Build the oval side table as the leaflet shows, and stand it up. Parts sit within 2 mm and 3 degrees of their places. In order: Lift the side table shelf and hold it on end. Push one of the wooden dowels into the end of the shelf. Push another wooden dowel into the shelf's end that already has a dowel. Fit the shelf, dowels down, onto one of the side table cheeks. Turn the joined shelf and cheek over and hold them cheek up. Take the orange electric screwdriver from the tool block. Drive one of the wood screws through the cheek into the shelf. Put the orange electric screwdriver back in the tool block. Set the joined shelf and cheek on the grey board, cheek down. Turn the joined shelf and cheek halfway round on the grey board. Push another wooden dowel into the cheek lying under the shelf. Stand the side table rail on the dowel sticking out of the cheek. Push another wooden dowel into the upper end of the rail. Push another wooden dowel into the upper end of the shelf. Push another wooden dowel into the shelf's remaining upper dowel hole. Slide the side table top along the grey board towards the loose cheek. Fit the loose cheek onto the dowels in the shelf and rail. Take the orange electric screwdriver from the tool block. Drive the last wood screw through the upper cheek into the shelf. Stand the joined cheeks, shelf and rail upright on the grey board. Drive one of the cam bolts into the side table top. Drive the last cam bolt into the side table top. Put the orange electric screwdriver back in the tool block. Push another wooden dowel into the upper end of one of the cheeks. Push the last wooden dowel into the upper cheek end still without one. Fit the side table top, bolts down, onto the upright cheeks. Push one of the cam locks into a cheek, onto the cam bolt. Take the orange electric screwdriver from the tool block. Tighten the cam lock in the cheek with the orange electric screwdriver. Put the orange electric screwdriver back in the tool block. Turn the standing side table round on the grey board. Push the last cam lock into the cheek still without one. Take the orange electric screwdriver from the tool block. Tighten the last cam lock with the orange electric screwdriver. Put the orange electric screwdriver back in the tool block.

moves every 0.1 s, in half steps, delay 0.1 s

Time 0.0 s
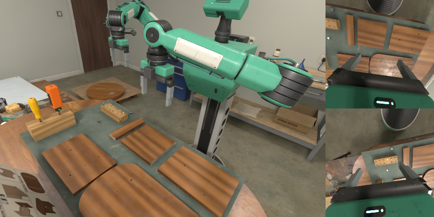C532 R443574481500600500574500433110e459510572 L497573384500600501574500433110e582541353

R504498501 L504498501
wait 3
R503490499e498490493 L503492499e498494499
R503478499e498478493 L503478499e498482499
R504466501e497464495 L504466501e498470499
R504454501e499456496 L506456502e497460501
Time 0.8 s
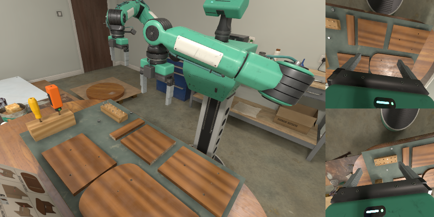C532 R443570481500600500574500433110e459506572 L497569384500600501574501433110e582537353

R504446501e501454496 L504446501e497454501
R504448501e499456496 L504448499e497458503
R504454501e497456495 L504456499e497460501
R503454499e498454493 L503456499e497458501
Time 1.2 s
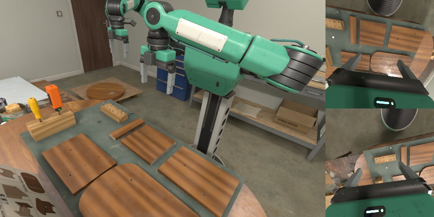C532 R443559481500600500574500433110e460497572 L497558384500600501574500433110e582527353

R504460499e498456493 L502458501e497462501
R504460501e497458495 L504460501e497464501
R504458501e497458495 L504460501e498462499
R504456501e497456495 L504456501e497460501
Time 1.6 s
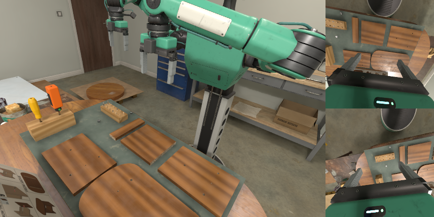C532 R443550481500600500574500433110e460487572 L497549384500600501574501433110e582518353

R504456501e497456495 L504454501e497458501
R504458501e497456495 L504458499e498460499
R504454499e498456493 L504456499e497460501
R504458499e498458493 L504458499e497462501
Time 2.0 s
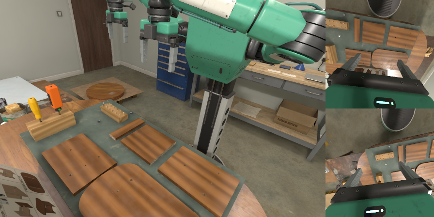C532 R443541481500600500574500433110e460478572 L497540384500600501574500433110e582508353

R502466501e495460494 L504466501e498466499
R504476501e494466494 L504478501e499474497
hold
hold
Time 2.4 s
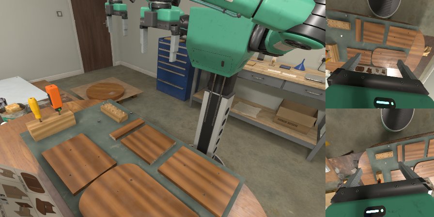C532 R443536481500600500574500433110e459472572 L497535384500600501574501433110e582502353

L503498499
hold
hold
R504496501 B500499500
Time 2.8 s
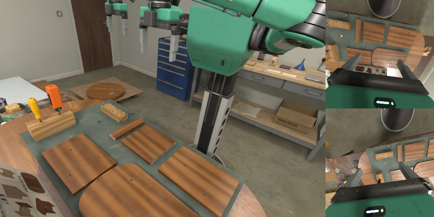C532 R443536481500600500574500433110e459472572 L497535384500600501575500433110e582503353

B502493502
B506480507
B510466511
B513456514
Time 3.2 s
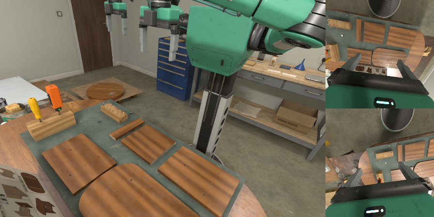C532 R438535481499600500576501435110e450472573 L494535385499600501576501435110e577503357

B515449516
B516445518
B516446518
B514452515
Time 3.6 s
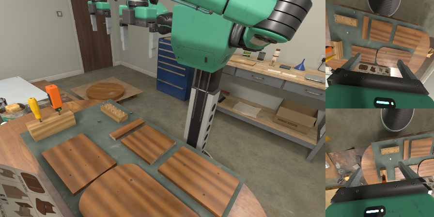C532 R414536484500600500579500439110e424472576 L474535392500600501579500439110e562503366

B511460512
B508472509
B504486505
hold
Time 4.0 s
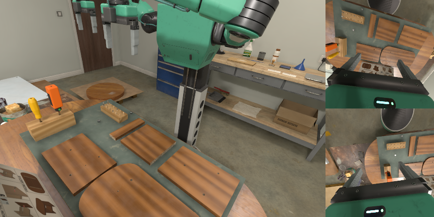C532 R402536485500600500581500441110e410471577 L465535394500600501581500441110e555503371

hold
hold
hold
hold
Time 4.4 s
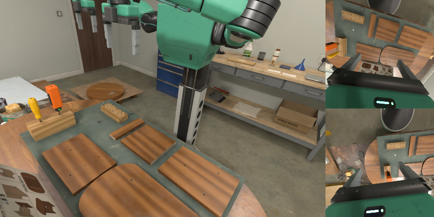C532 R405535484500600500581500441110e410472577 L468535393500600501581501441110e554503371

hold
hold
hold
hold
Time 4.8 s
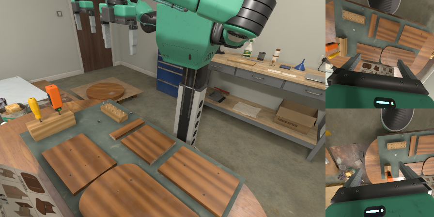C532 R403536485500600500581500441110e410472577 L466535394500600501581500441110e554503371

hold
L501500503
L497506503502498501500
L496514507505496504500
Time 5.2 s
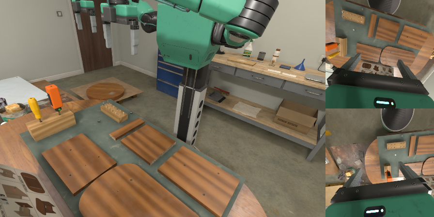C532 R403536485500600500581500441110e410472577 L466535394500600501581501441110e554503371

L493524510508494507500
L490534512512492510500
L484542516515488513500
L480550523519484514500
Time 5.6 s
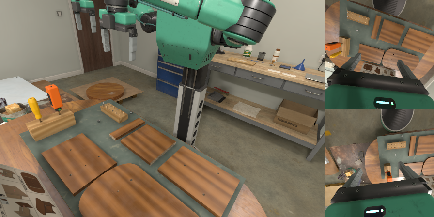C532 R403536485500600500581500441110e410472577 L463542396494599508584509446110e555510370

L478558531524482516500e509552490
L475560534528480517500e511556491
Re499496491 L475564538532476519500e518568491
L475564545536472520500e519576493
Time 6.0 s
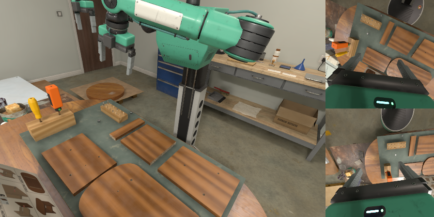C532 R403536485500600500581500441110e410472577 L457555403480595525588528463110e558522368

L475564547540468519500e525582495
R504498501 L476560549545466518500e525586500
L479558554550464516500e530592503
L483550553552460515500e537592508
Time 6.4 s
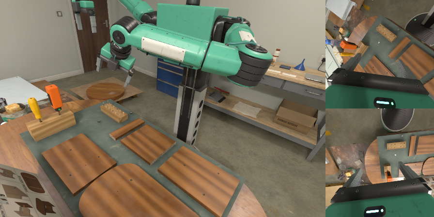C532 R403536485500600500581500441110e410472577 L451569413459579545588547498110e564541367

L488546551556458514500e544594512
L492540546561456513500e549596518
L497534541565456512500e553594523
L504526533568454509500e558592529
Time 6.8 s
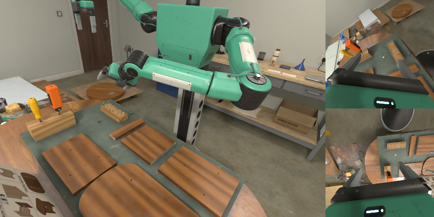C532 R403536485500600500581500441110e410472577 L447579423435551557576545546110e574561371

L511522525571454508500e560588536
L518518516573454509500e564584542
L525516506573454507500e568578545
L534516498573456507500e568574549
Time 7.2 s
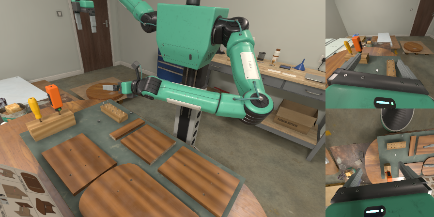C532 R403536485500600500581500441110e410472577 L450586428412513546547505588110e589578379

L543514489573456507500e571568554
L552516481573454507500e574562557
L560518475571456508500e572554559
L570522472570458512500e571546560
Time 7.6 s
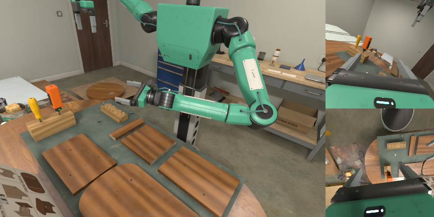C532 R403536485500600500581500441110e410472577 L460590424402493519520462590110e605591390

L576522472565458512500e570536558
L581524471561458511500e565526554
L585526470560460511500e561520551
L587528471553462513500e559514550
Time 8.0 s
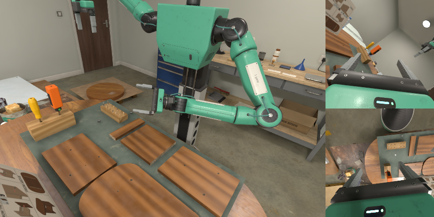C532 R403536485500600500581500441110e410472577 L477595418403485481500423564110e620597402

L590528474548462513500e554510547
L588526480544464512500e549504543
L585524483539466510500e544502539
L582524486534468511500e541498536
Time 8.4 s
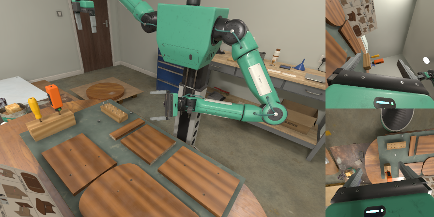C532 R403536485500600500581500441110e410472577 L496602413414489451494405531110e632597412

L576520491528470511500e535498530
L569516493524474510500e529498526
L559512494521478507500e524498522
L549510497515480505500e519496519
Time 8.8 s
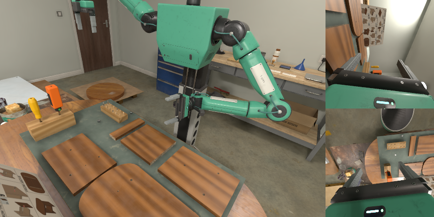C532 R403536485500600500581500441110e410472577 L514607411428497430497400507110e640596418

L540508500511484506500e514498515
L529506501507490504500
L517502499504494501500
L508500501502498501500
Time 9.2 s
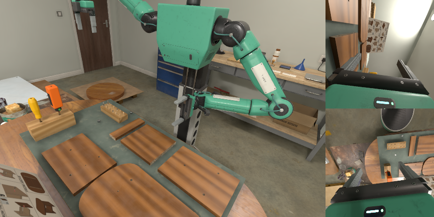C532 R403536485500600500581500441110e410472577 L520609410435500424500400500110e642596421

hold
L502498501
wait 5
L501498503
hold
hold
L504498501
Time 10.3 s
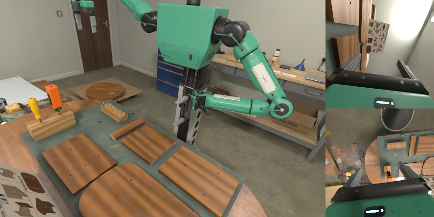C532 R403536485500600500581500441110e410472577 L520608411435500424500400500110e642596421

R502500501
R500504500498498499500
R497512497494496500500
R494520494492496499500
R492528491487494500500e493518508
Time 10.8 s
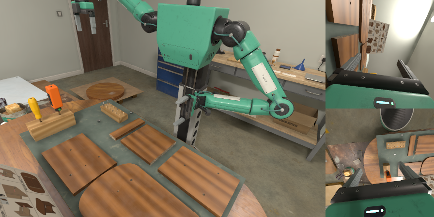C532 R402540483501600495582497443110e409475578 L520608411435500424500400500110e643595421

R489536488485492500500e490524512
R488540486481490500500e487534515
R487546481479488502500e486542519
R486550479475484505500e486548519
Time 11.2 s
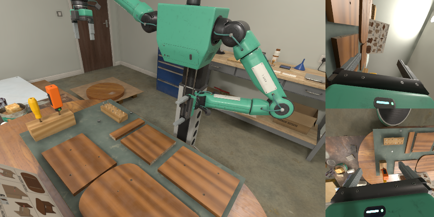C532 R399548480501599483586490450110e406482581 L520608411434500424500400500110e643595421

R483552474471482505500e486554523
R483550469466480508500e488560525
R482546465464478516500e488566525
R480538458459476523500e490570524
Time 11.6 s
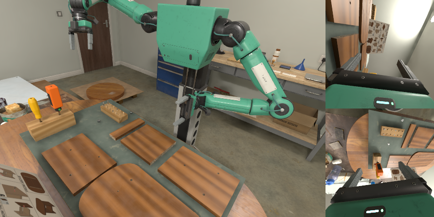C532 R394561472498590456594488470110e403495587 L520608411435500424500400500110e643595421

R478526451455472530500e493574523
R477512447452468537500e494580519
R481498441452466544500e494582519
R490484440451466549500e496580513
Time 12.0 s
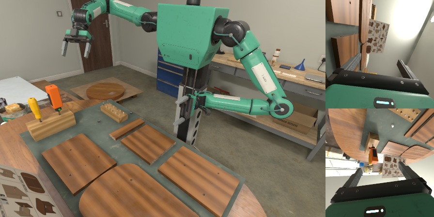C532 R389564461490571430600506492110e402512591 L520608411434500424500400500110e643595421

R502470440451466556500e496576505
R517458440450464559500
R533450441448462563500e495582494
R549442446449460568500e495582484
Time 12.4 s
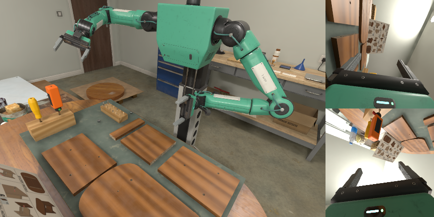C532 R393555446492529405583555510110e401529592 L520608411435500424500400500110e643595421

R566436450448460572500e493578477
R583436457447460573500
R601438465447460575500
R615444476446460577500
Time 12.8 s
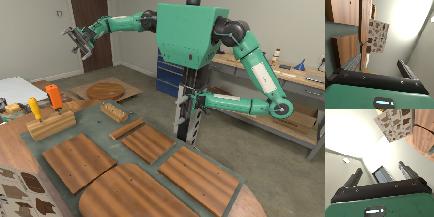C532 R413542437517492402537593499110e399544585 L520608411435500424500400500110e643595421

R626452486445460579500e488558446
R633464496443460579500e487554441
R637480506443458579500e485542434
R638496515443458580500
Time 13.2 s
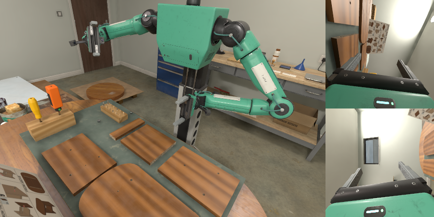C532 R438535435552476418490594466110e396555572 L520608411435500424500400500110e643595421

R638516523445456581500
R629534531445454579500
R617550533446452577500e483508423
R602564535448452576500e483498421
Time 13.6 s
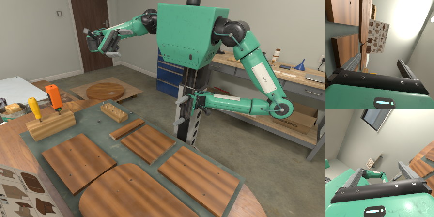C532 R467542441587490451463553424110e393559556 L520608411435500424500400500110e643595421

R583576535451452575500e487494422
R562584530454450571500e487488422
R542588526457450570500e489486421
R522588522459450569500e492482426
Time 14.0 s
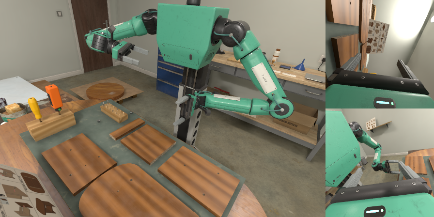C532 R482563448593535486486498401110e390558540 L520608410435500424500400500110e643595421

R505584516464452566500e493476429
R489578507469454566500e495472431
R477570501472456562500e498472434
R466560495475458557500e497468442
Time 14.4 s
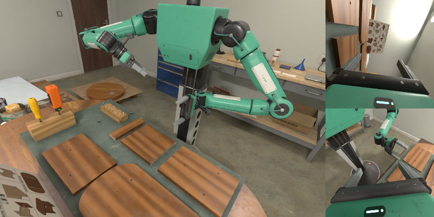C532 R479580449568574502527478406110e389552525 L521608410435500424500400500110e643595421

R457550490478460556500
R454538487481464553500
R452528485484470550500
R453518483486474544500
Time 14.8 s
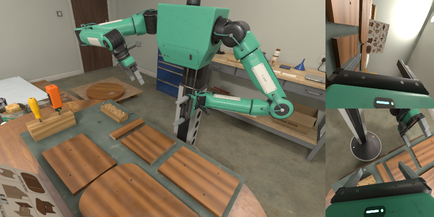C532 R468588445534594504558483421110e390546515 L521608410435500424500400500110e643595421

R457510482490476539500
R461506483491478535500
R465502485493482529500
R472498489494488525500
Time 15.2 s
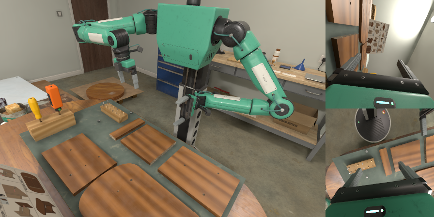C532 R461589442511599502572493431110e390541508 L521608410435500424500400500110e643595421

R480498491496492520500
R485496495498494514500
R490498497499496508500
hold
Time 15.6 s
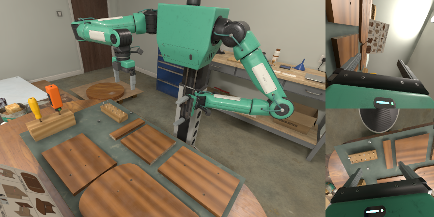C532 R457589440500600500576500435110e391538505 L521608410435500424500400500110e643595421

R501498503
hold
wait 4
R501498504
hold
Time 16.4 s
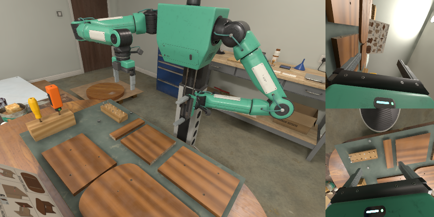C532 R457589440500600500576500434110e391538505 L521608410435500424500400500110e643595421

hold
hold
R505510485 L493492521
R510524468 L487484540
R515540448 L486486544
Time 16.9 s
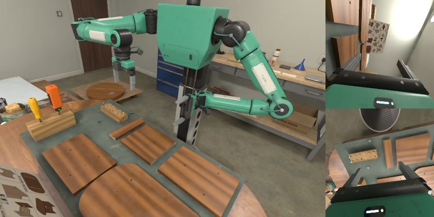C532 R458592437500600501576500435110e392540502 L519607415434500424500400500110e641598423

R519550433498500499496 L490492537500498500469
R522556425 L495496523
R521558421 L496496511499500502460
R523558421 L499498504499500502464
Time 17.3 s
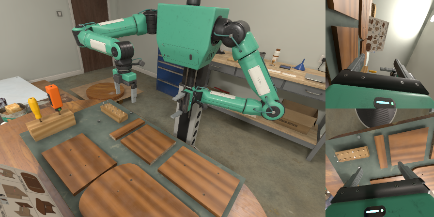C532 R462604420500600500576500435106e400546489 L517606420435500424500400500060e639602427

R522558423 L501500504500500500476
R522558423 L498500514
R520558423498500499496 L494508525
R520558423 L489536534e482518517
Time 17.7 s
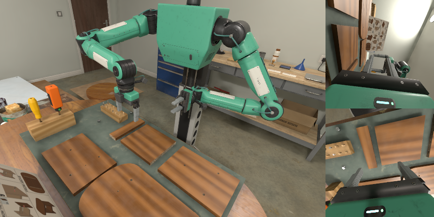C532 R466616405500600501576500435106e410553476 L517606421435500424500400500036e638604429

R520558423 L487566540e478522522
R519554426 L490588532e480522523
R519550433 L493602521e482518517
R515538446 L496602511e481516513
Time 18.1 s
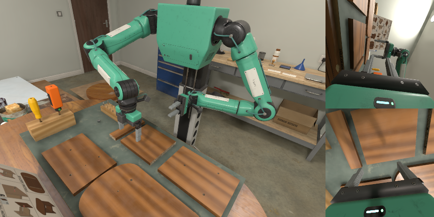C532 R471630386500600501576500435102e424558465 L514625428435500424500400500036e633608434

R510528463498498499497 L498596508
R504514482498498499497 L498574508
L498550508
L498526506
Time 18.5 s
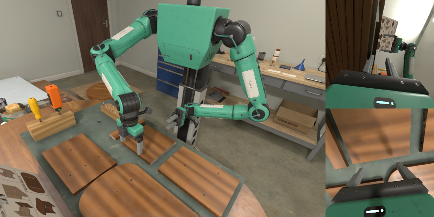C532 R472634381500600500576500435099e429560462 L514642429435499424501400500036e629611437

hold
hold
L502498501500502500500
hold
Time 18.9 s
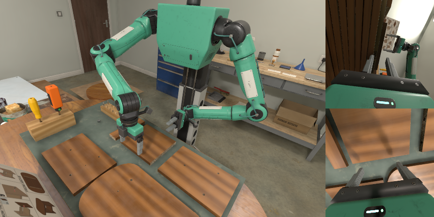C532 R472634381500600500576500435099e429560462 L514643429435500424500400500036e629611437

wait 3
L499498504
hold
L499498504
hold
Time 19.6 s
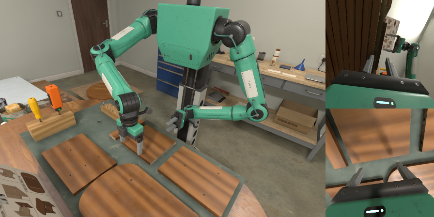C532 R472634381500600500576500435099e429560462 L514643429435500424500400500036e629611437

hold
R504516501
R504534501500502500500
R504542501 L499500502
R503540503
